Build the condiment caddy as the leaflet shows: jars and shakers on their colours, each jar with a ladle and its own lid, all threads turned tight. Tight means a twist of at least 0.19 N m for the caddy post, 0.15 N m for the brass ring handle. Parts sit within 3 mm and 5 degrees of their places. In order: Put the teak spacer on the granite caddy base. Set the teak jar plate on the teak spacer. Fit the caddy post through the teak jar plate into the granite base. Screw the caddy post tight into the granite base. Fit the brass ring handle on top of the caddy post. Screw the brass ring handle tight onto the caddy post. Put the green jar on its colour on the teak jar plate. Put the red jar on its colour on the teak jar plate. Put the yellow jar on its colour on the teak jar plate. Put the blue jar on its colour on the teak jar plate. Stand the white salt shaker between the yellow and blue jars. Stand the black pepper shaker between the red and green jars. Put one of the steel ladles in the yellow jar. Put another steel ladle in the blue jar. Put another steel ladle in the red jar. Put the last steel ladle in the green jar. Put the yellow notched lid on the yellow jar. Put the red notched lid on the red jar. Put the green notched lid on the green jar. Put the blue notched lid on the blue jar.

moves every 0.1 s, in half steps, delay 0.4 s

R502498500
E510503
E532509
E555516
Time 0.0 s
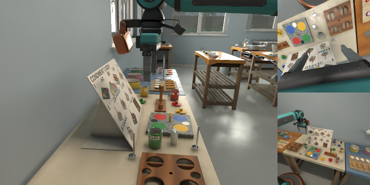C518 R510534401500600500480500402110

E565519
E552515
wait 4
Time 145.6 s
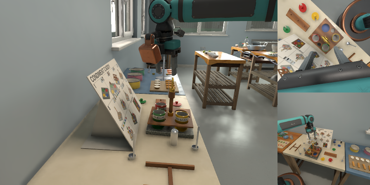C518 R527539443512599511569500428066

R463484581499586508500
R464488585500586508500
R461492584502586506500
R460496587502586506500
R459500588503586505500
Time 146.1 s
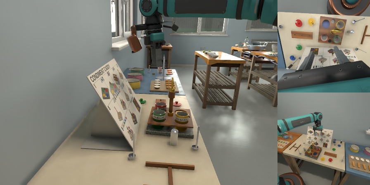C518 R519534459511599501512500401066

R457504589504586507500
R455508589505586506500
R452514590505586504500
R449520590505586503500
R445528590504586501500
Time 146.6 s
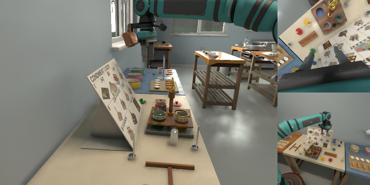C518 R510533478505600496450499414066

R441534588504586501500
R433544585500584500500
R424556584498584499500
R415572576494582501500
R406584569490580501500
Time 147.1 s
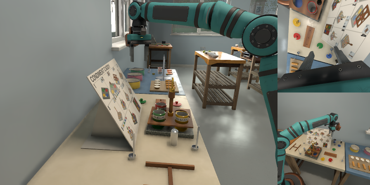C518 R499537498501600498408500461066

R400596550486570503500
R398602535483560505500
R402602513481544507500
R412596499480530510500
R427582489483518510500
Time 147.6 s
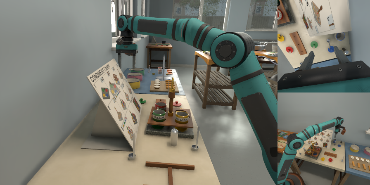C518 R481552515499600494402500522066

R443570484485510510500
R461550487490504507500
R477534488494502506500
R491518491497500504500
hold
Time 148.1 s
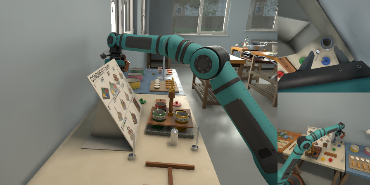C518 R461573518491598481412501548066

hold
hold
hold
hold
hold
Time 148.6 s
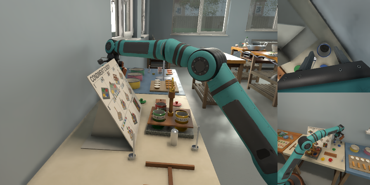C518 R457580516487597478413500549066

hold
R501494497
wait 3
R503512498
R503526498
R503542498
R502548499
R502544499
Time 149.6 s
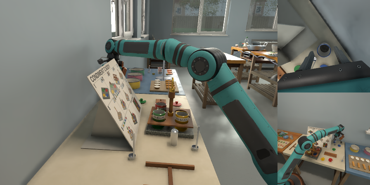C518 R457580516487597478413500549066

R502532499
R503516496
hold
hold
R502498499500500500460
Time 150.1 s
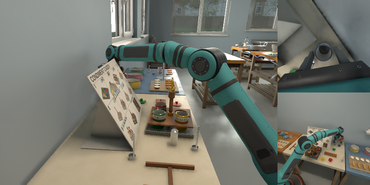C518 R457589516487597478413500549066

R502498499500500500460
R502498499500500500460
R502498499500500500490
R501498497500500500490
R501498497500500500490
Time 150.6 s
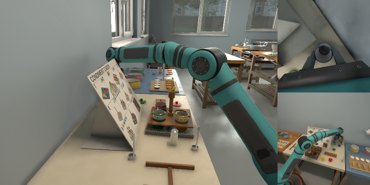C518 R457590516487597478413500549051

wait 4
R502478499
R503456498
R510420497
R519394494
R534374490500498500500
R551364490500494500500
R574364489500490500500
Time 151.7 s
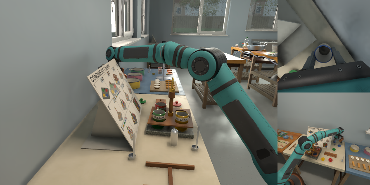C518 R457588516487597477413500549051

R595374491500486500500
R614394494500480500500
R630416500500472500500
R644448502500462500500
R652478500500456500500
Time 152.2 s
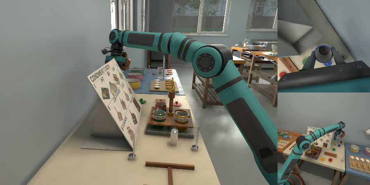C518 R465563515488597477411500546051

R652510481499452498500
R645528461501454498500
R633536431502462498500
R620536409502470500500
R607530389500480500500
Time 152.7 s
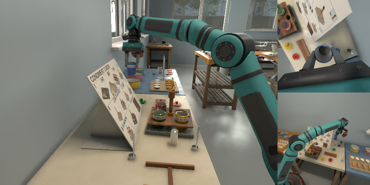C518 R489548515492597475404499529051

R597526380500486500500
R589522373
R583520368
R579520365500502500500
R575522365500504500500
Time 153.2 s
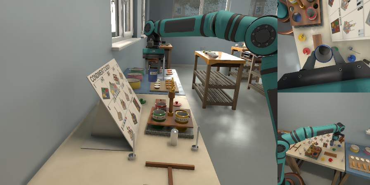C518 R520555501500597474400499499051

R570528370500506500500
R563536382500506500500
R550546405500506498500
R537552430500506498500
R520548458
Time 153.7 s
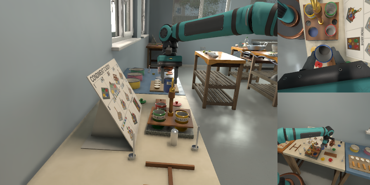C518 R538561473500597474400499497051

R512538478
hold
R502508496
hold
hold
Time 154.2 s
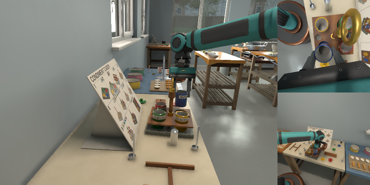C518 R548571454500597474400500502051

R502496498
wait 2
R502500500
R502504500
R502510500
R500512500
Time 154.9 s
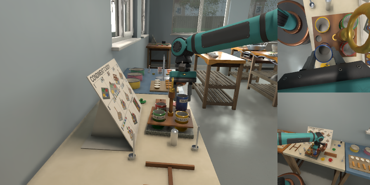C518 R549574453500597474400500502051

R500512500
R500510500
R502510498
R502510498
R502512498
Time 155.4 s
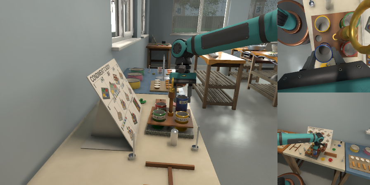C518 R549576453500597474400500502051

R502512498
R502512498
R502512498
R500512498
R500512498
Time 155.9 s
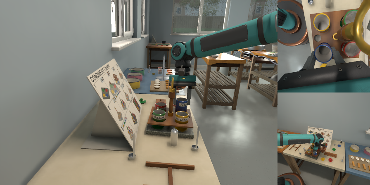C518 R549579454500597474400500502051

R500512498
R502512498
R502510498
R502510498
R502510498
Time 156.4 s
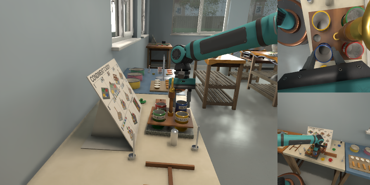C518 R548582454500597474400500502051

R502508498
R502504498
R500500498
R500500498
hold
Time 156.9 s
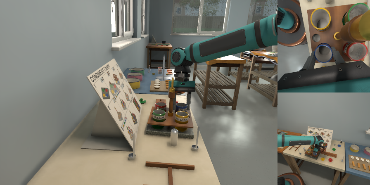C518 R548585454500597474400500502051

hold
R502498498
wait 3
R502498498500500500510
R500498498500500500509
hold
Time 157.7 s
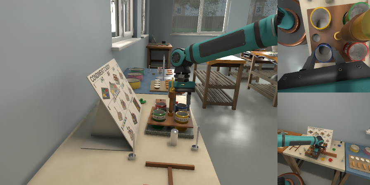C518 R548585454500597474400500502051

hold
hold
hold
R502482498
R502466498
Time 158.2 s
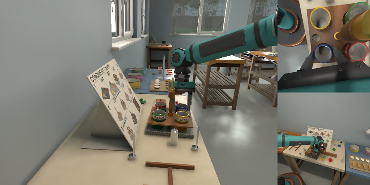C518 R548585454500597474400500502060

R504454498500502502500
R510454498500504502500
R524454493498508500500
R540454489498514500479
R549444476500518500500
R550434461506518500500
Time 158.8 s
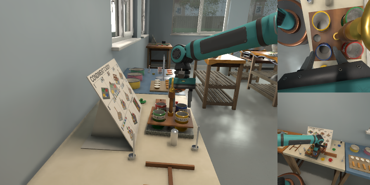C518 R549580454499597474400500502060

R530426439514512499500
R505426423522504495500
R476436413530496496500
R456450409536490495500
R445468411540488497500
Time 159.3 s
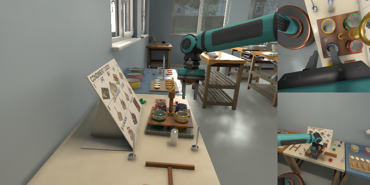C518 R557569449496597475401500513039

R441484414542486497500
R440496420542486498500
R440510425544486498500
R442526427544490499500
R447542430546492500500
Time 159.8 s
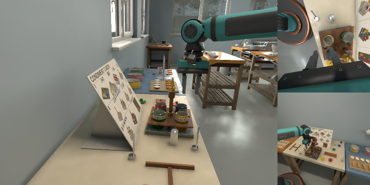C518 R550558431500600499400500509039

R456560437544496501500
R467574447540498501500
R480578462530500502500
R490574476520502500500
R498556488510502500500
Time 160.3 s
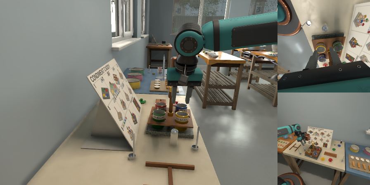C518 R538563415501595533400501501039

R502540494
R502520498
R502508500500500500500
hold
hold
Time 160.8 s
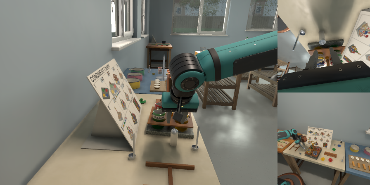C518 R534578409502587550400501502039

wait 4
R502498502
hold
hold
hold
R502500500
R502508498
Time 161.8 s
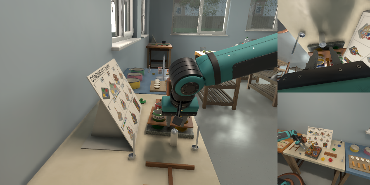C518 R534580409502587550400501502039

R502520498
R502532496
R502538498
R502532498
R502524500
hold
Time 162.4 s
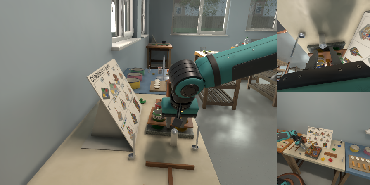C518 R534582409502587550400501502039

hold
R502500500
R502498500500500500462
hold
hold
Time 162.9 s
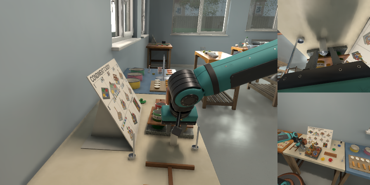C518 R534588409502587550400501502039

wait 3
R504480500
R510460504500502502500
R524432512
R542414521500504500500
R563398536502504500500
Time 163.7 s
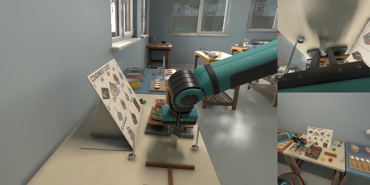C518 R534588409502587550400501502025

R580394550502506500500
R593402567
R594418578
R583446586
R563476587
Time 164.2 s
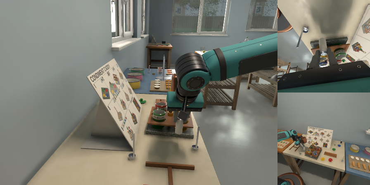C518 R538577411502587550400500503025

R533510586
R506534580502502498500
R480552567502504498500
R467556552502506500500
R466550532
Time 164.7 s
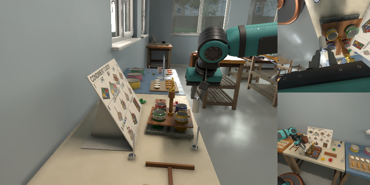C518 R557559428503587549400500506024

R475536518500504500500
R489518507500502500500
hold
hold
hold
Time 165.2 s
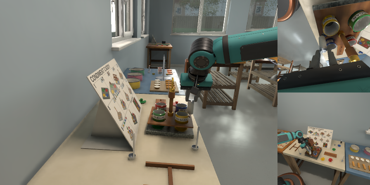C518 R554569442505587550400500508024

hold
R500500498
R500504498
R500510498
R500512500
R502512500
R502512500
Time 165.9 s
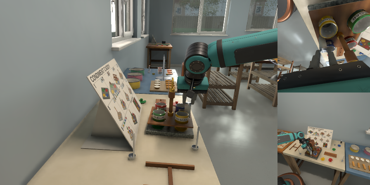C518 R553571443505587550400501509024

R502512498
R502512498
R502512500
R502512500
R502512500
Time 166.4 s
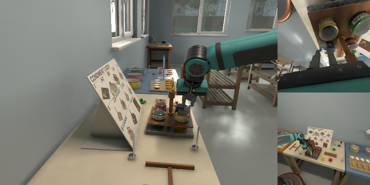C518 R552574443505587550400501509024

R500512500
R500512500
R500512500
R502512500
R502508500
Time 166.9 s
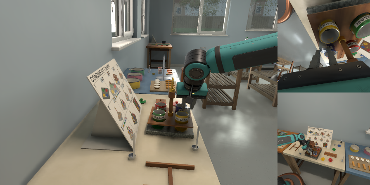C518 R552577443505587550400501509024

R502506500
hold
hold
hold
R502498500
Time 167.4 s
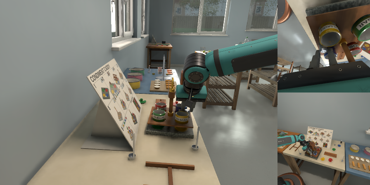C518 R552580443505587550400501509024

hold
hold
hold
R502498500500500500510
R502498500500500500505
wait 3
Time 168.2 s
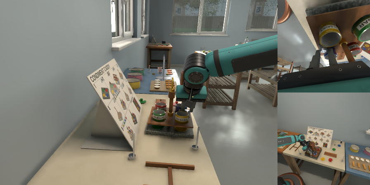C518 R552580443505587550400500509024

hold
R502482498
R502464498
R504436498
R508418497498498500509
R520406496496498500500
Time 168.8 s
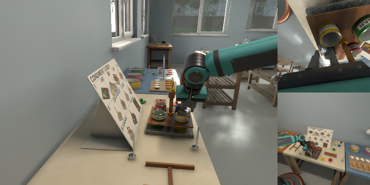C518 R552580443505587550400501509029

R528406495490500501500
R529424508486506501500
R518446523480516504500
R496470547474528504500
R474482568470538505500
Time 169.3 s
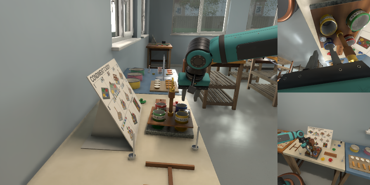C518 R554566442505587549400501508038

R450492589467546509500
R430494602466552512500
R415498609469556514500
R406500611472556515500
R401502611475552517500
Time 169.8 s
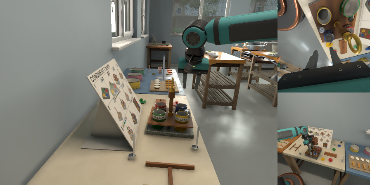C518 R554556450508594532403500525038

R398502610476550519500
R396504609478548521500
R392506608481546521500
R389508607483544522500
R388510606486542522500
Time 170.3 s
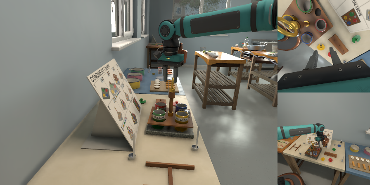C518 R535557474505600506421500561038

R388512605487540523500
R388514605488538524500
R385518603490536524500
R384522601491534525500
R384526602493532523500
